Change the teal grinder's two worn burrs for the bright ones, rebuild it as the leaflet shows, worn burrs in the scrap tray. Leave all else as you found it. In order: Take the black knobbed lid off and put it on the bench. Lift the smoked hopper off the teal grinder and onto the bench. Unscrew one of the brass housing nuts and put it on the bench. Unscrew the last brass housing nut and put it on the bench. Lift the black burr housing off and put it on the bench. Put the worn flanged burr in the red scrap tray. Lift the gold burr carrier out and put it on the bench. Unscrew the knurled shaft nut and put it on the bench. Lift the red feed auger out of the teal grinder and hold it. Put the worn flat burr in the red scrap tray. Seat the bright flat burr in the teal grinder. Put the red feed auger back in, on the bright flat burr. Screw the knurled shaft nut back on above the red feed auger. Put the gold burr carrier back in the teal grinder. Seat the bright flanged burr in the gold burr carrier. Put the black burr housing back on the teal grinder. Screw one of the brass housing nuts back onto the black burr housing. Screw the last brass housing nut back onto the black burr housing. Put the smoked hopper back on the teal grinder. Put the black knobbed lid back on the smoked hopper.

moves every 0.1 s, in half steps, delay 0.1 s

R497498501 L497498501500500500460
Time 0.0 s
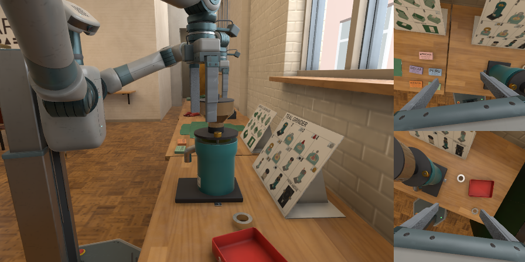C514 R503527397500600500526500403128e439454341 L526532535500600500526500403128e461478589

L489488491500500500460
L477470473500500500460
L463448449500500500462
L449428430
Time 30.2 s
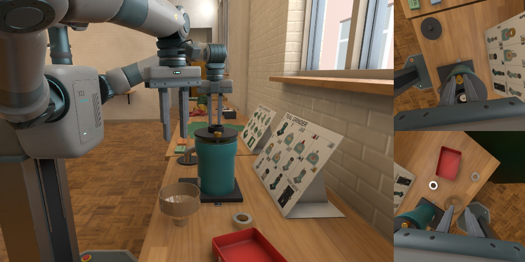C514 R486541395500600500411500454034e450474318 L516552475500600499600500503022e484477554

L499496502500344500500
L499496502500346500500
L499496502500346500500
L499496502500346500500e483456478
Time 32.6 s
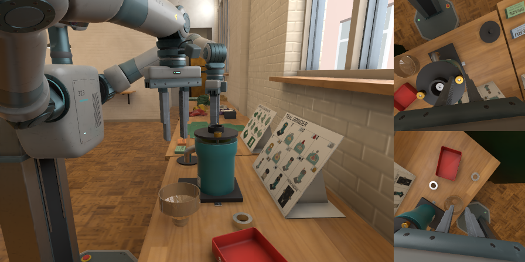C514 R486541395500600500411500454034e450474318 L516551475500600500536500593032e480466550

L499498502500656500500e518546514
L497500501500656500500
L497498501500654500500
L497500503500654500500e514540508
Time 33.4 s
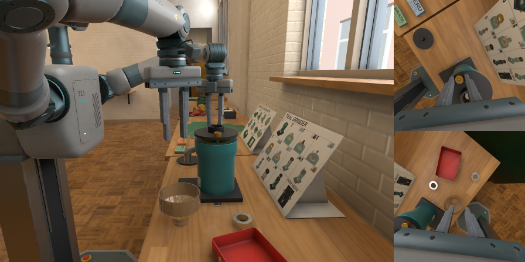C514 R486541395500600500411500454034e450474318 L516551475500600500590500456032e485479554

L498500504500656500500
L497498501500654500500e511534500
L497500503500654500500
L497498501500654500500
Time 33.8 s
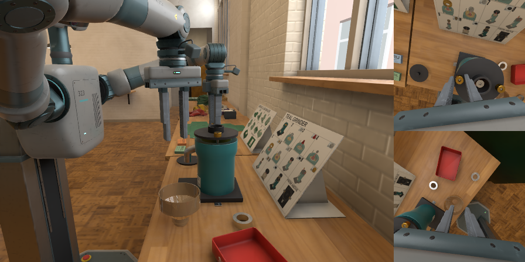C514 R486541395500600500411500454034e450474318 L516551475500600500528500404032e486485555

L497498501500654500500e510530498
L497498501500656500500
L497500501501656498500
L497500501501648498500
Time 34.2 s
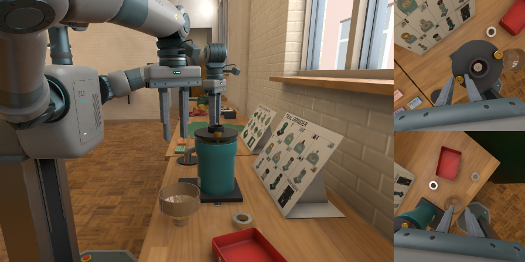C514 R486541395500600500411500454034e450474318 L516551475500600500448499415032e488489555

L497498501501608498500
L497498501500564500500
hold
hold
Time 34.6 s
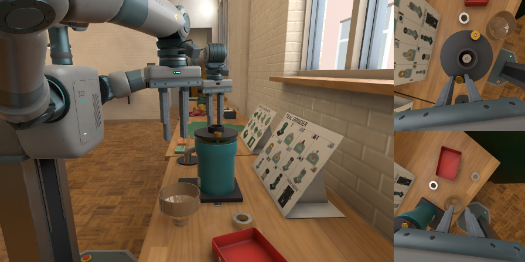C514 R486541395500600500411500454034e450474318 L516551475500600500410500456032e489493555

hold
hold
L499498502500454500482e499488497
L499498502500408500500
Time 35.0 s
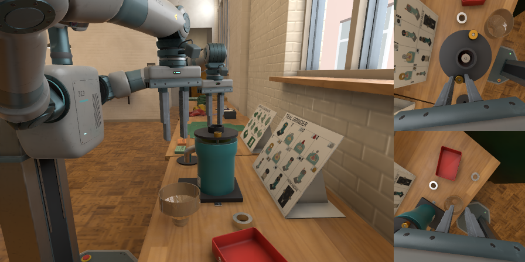C514 R486541395500600500411500454034e450474318 L516551475500600500409500458032e489494555

L499498502500368500500
L499498502500352500500e493470497
L499498502500348500500
L499498502500346500500
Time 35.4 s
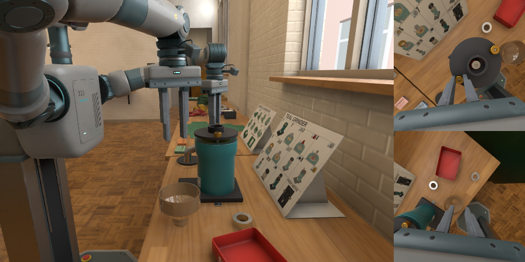C514 R486541395500600500411500454034e450474318 L516551475500600500454500411024e488490555

L499498502500346500500
L499498502500344500500e493472495
L499498502500344500500
L499498502500344500500e490464493
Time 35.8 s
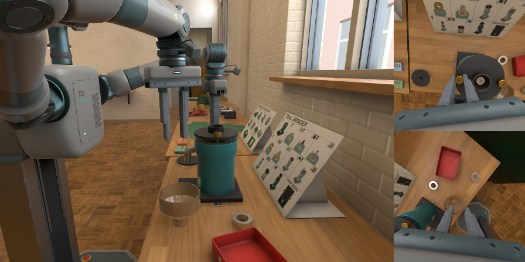C514 R486541395500600500411500454034e450474318 L516551475500600500535500406024e487486555

L499498502500344500500
L499498502500344500500
L499498502500344500500e491466492
L499498502500346500500
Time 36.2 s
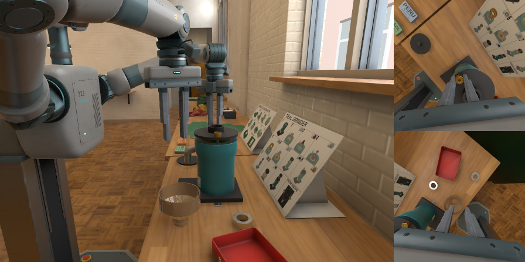C514 R486541395500600500411500454034e450474318 L516551475500600500593500463024e485480554

L499498502500346500500e488460488
L499498502500346500500
L499498502500344500500
L499498502500344500500e487460486
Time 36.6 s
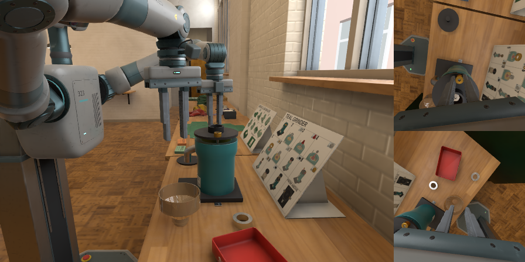C514 R486541395500600500411500454034e450474318 L516551475500600500590500543024e483474553

L499498502500344500500
L499498502500344500500
L499498502500346500500e483454480
L499498502500346500500
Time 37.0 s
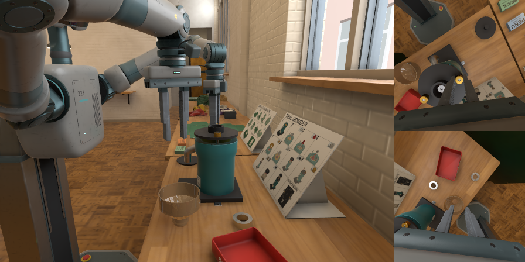C514 R486541395500600500411500454034e450474318 L516551475500600500528500596024e481468551

L499498502500346500500
L499498502500344500500
L499498502500344500500e475448467
L499498502500344500500
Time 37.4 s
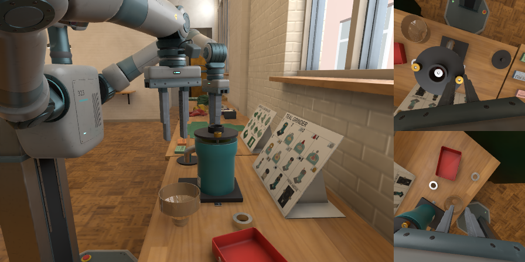C514 R486541395500600500411500454034e450474318 L516551475500600500449500586024e478460547

L499498502501346498500
L499498502501360498500
L499498502501438498500
L499498502500526500510
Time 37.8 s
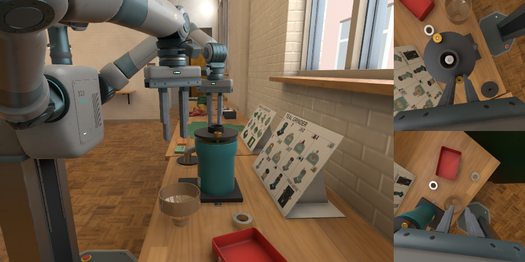C514 R486541395500600500411500454034e450474318 L516551475500600500403500524024e473452542

L499498502500600500508
L498498504500634500500
L498498504501648498500
L497498503501652498500e525550528
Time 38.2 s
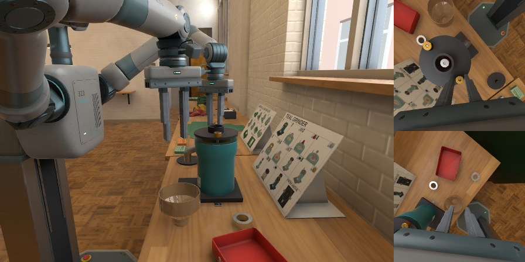C514 R486541395500600500411500454034e450474318 L516551475500600500423500564032e475455544

L497498503501654498500
L497498501500654500500
L497498501500654500500
L499500502500654500500e523550518
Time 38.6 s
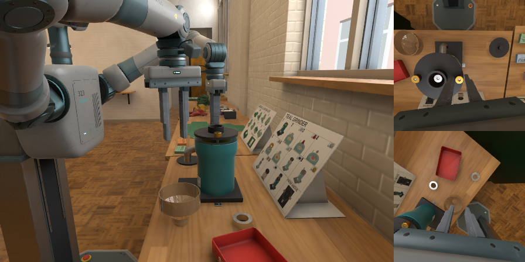C514 R486541395500600500411500454034e450474318 L516551475500600500495500600032e479463549

L499500502500654500500
L497500501500654500500
L497498501500654500500e517544512
L497498501500654500500
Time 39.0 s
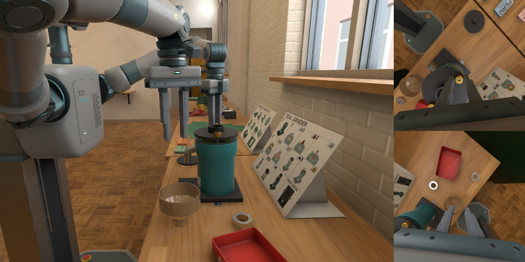C514 R486541395500600500411500454034e450474318 L516551475500600500570500572032e482470552

L497498501500654500500
L498498504500640500500
L497498503500564500500e507518503
L499498502500474500483
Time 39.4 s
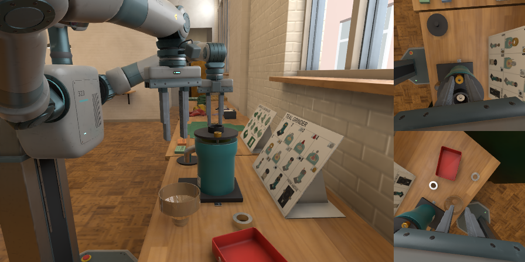C514 R486541395500600500411500454034e450474318 L516551475500600500600500501032e484477553

L497498501500400500500
L497496501500364500500e489468489
L499496502500350500500
L499496502500346500500e485456485
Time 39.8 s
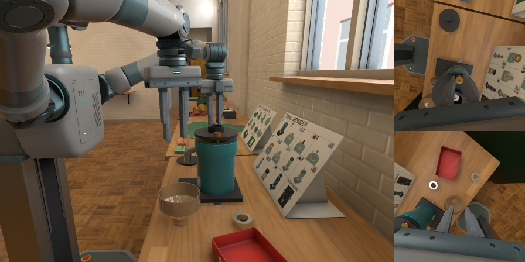C514 R486541395500600500411500454034e450474318 L516551475500600500590500544023e483475553

L499496502500346500500
L499496502500346500500
L499494502501346498500e481452479
L499494502501346498500
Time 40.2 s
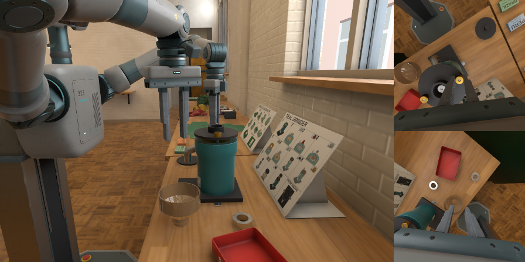C514 R486541395500600500411500454034e450474318 L516551475499600500528500596023e481468551

L499494502501346498500
L501494503501346498500e476448470
L501492503501344498500
L501492503501344498500
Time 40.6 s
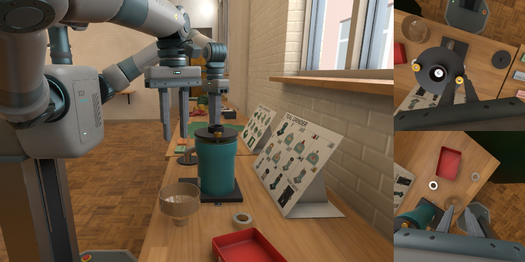C514 R486541395500600500411500454034e450474318 L516551475500600500449500586023e478461548

L499492502500344500500
L499492502500354500490
L499492502500392500500
L498492504500436500500
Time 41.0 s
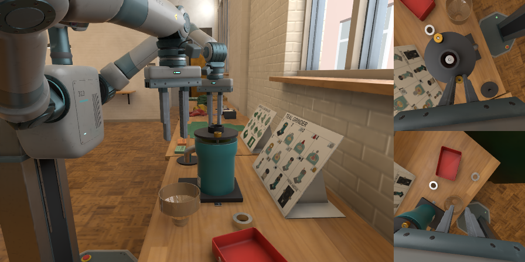C514 R486541395500600500411500454034e450474318 L516550475500600500402500522022e473452542

hold
L497498501
hold
hold
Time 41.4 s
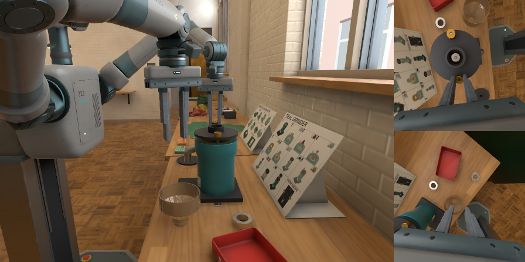C514 R486541395500600500411500454034e450474318 L516550475500600500400500503022e472450540

hold
hold
R513498525500506500500 L497480503
R531498550500512500500e541476546 L497464507500502500500
R550498582500520500500 L496446531500506500500
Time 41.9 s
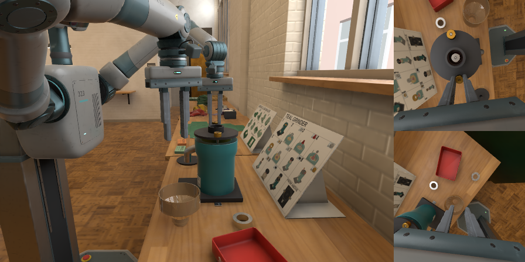C514 R487541396500600500411500455034e450474318 L516549475500600500400500503022e472449540

R563498603498526499500 L491444561500516500500
R570498615498530499500 L486454598500530500500e463496586
R574498621500530500500 L480470624500542500500e465522618
R575498624501532498500 L477484640500548500500e467546638
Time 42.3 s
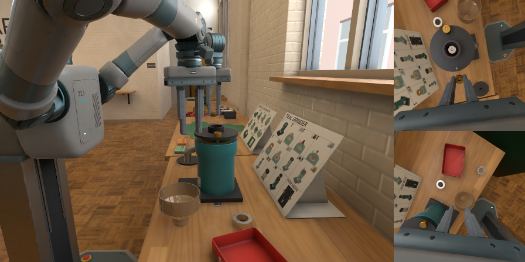C514 R497541411499600499406499467034e461468332 L515541484500600500401500512022e467447547

R575500624501532498500 L478498643502550501500
R576504622501534498500 L479526635502548501500
R574508617501536498500 L481556620502548501500e483588617
R561518596502528496500 L483590595502546501500e498598597
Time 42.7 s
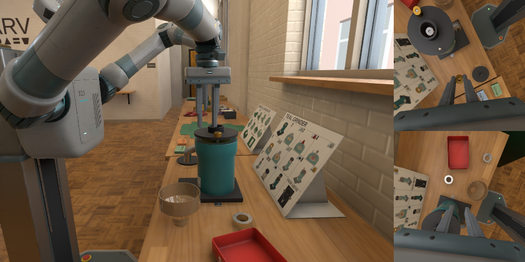C514 R509541430499600499401499484034e473465351 L512542506500600499408500538022e461454569

R545526572 L487614571500548500500e509600576
R528522542 L490630548500554500500e520592550
L492638534501564498500e524586536
L492642523501568498500e530582522
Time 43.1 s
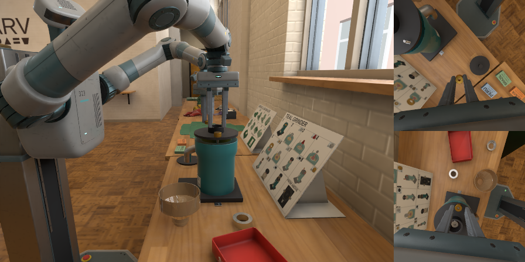C514 R516544442500600500400500494034e480466365 L511560517499600499421500561022e461468582

L494644515501568498500e535598519
R498500499500500500500 L496644509500564500500e536610518
L497644507500560500500e537612511
L498642504498554499500e535598500
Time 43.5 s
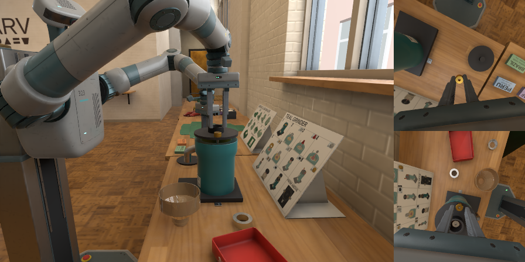C514 R516545442500600500400500494034e480466365 L510582520499600500448500585022e466482586

L497636503499550497500
L496616500499542497500
L496590498501532498500e519564495
L498554499501520498500e512546497
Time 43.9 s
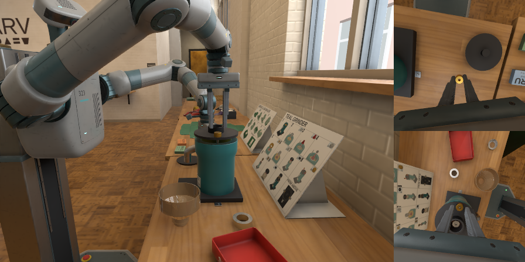C514 R516545442500600500400500494034e481466366 L510603521500600500472500596022e471496586

hold
L498508499
hold
hold
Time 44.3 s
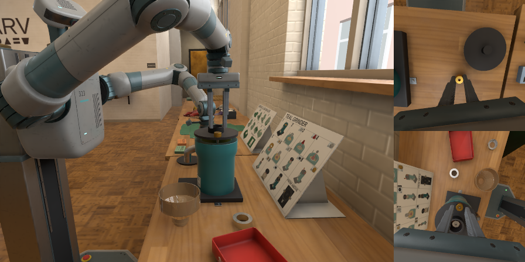C514 R516545442500600500400500494034e480466366 L510608521500600500478500598022e472502586

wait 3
R498500495 L498496495
hold
hold
R497498497 L499498497
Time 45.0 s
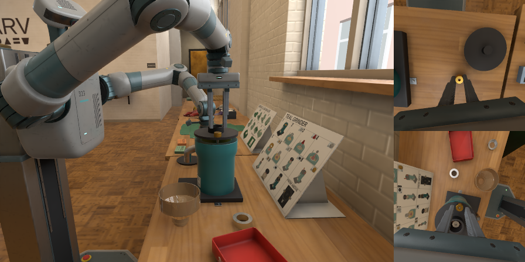C514 R516545442500600500400500494034e480467365 L510608520500600500478500598022e472502586

hold
hold
R497512501 L498512499
R497526501 L498522499
R497538501 L498524499
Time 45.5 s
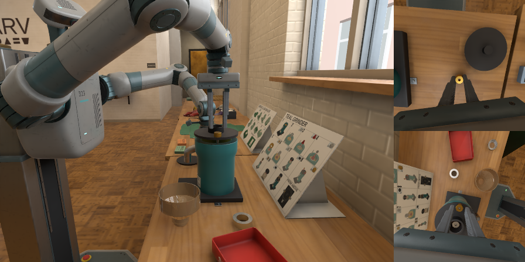C514 R516545442500600500400500494034e480467365 L510609520500600500478500598022e472502586

R498538499e511516505 L498514499500500500518
R498528499
R498514499500492500480 L498500499
R498504499500454500500
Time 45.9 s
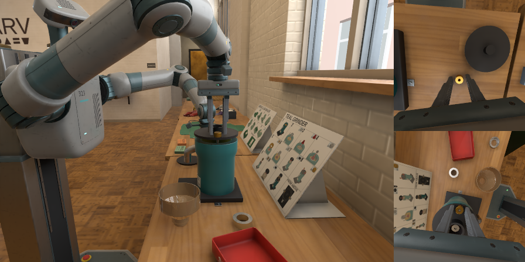C514 R516551442500600500400500494034e482469366 L510612520500600500478500598040e473504585

R498500499500408500500 L499492497500504500500
R498500499502372501500e515540489 L499478497500522500500
R498500499502354501500 L499460497500546500500
R498500499500348500500 L498436499500576500500
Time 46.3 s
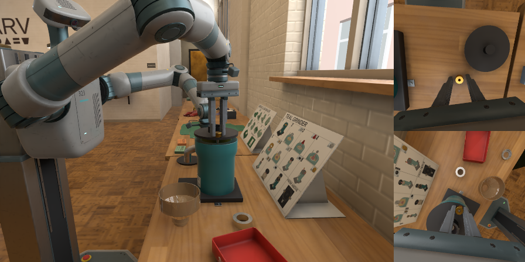C514 R516552442500600499409500459024e483472365 L510611520500600500481500598040e473504585

R498500499500346500500e517544492 L497420501500600500500e485460509
R498500499500344500500 L498410499500614500500e484456506
R498500499500344500500 L498406499500622500500e481454509
R498500499500344500500 L498408499500624500500e482460507
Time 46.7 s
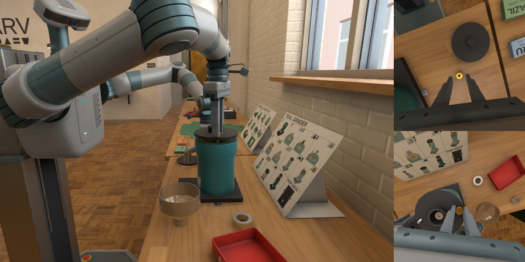C514 R516552442500600500467500406024e485478363 L510600520500600500527500596040e470498587

R498500499500344500500 L497410501500624500500e482462507
R498500499499344502500 L498414499500624500500
R498500499499344502500e513536501 L498416499500624500500
R498500499500344500500 L497420501502626501500
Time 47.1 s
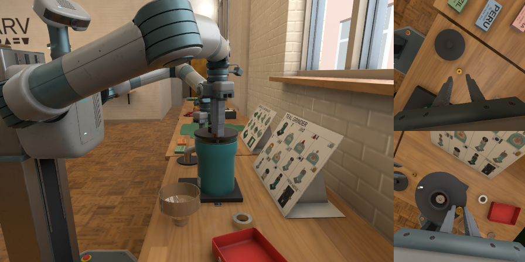C514 R516551442500600500547500412024e487484362 L510586520501600499580500559040e467492589

R498500499500344500500 L497422501502626501500
R498500499500344500500e510532502 L498426499502626501500e493484501
R498500499500342500500 L498428499500624500500e491480501
R497500501500342500500 L498432499500624500500
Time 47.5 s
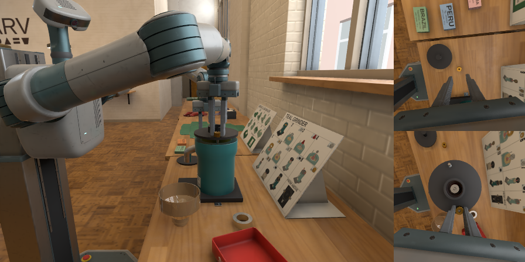C514 R516551442500600500597500476024e488489362 L510574520500600500600500496040e464488590

R497500501500344500500 L497434501500624500500
R497500501500344500500e508526506 L497436501502626501500
R497500501500344500500 L497438501502624501500
R497500501500344500500 L497434503502614501500e496486498
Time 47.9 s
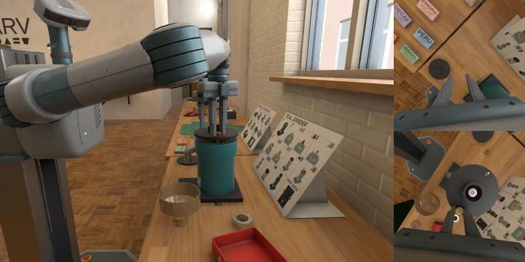C514 R516551442500600500583500555024e489493362 L510564521500600499576499435040e463486591

R497500501500344500500 L497424503500600500500e494482498
R497500501500344500500 L498402506500578500500e488468497
R497500501500344500500 L495388511500558500534e485460496
R498500499500344500500 L495404522500548500500
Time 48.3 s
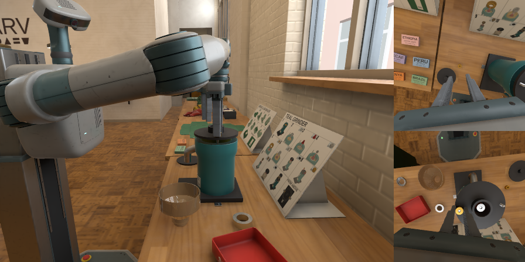C514 R516551442500600500515500599024e490496362 L510553521500600500529500404040e461483591

R498500499498344499500 L494436530500546500500
R498500499498344499500e506522507 L495470526502536501500
R498500499498358499500
R498500499500436500500 L498494506
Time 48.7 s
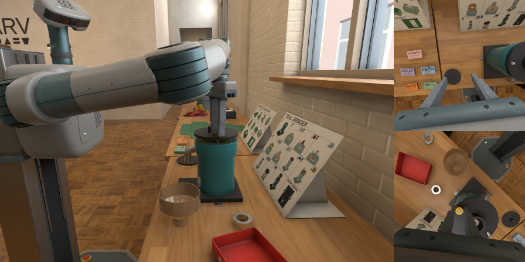C514 R516551442500600500437500578024e491500362 L510541525500600499504499400074e458480593

R498500499500526500510
R498500499500598500508e499488502
R498500499500634500500
R498498499500648500500
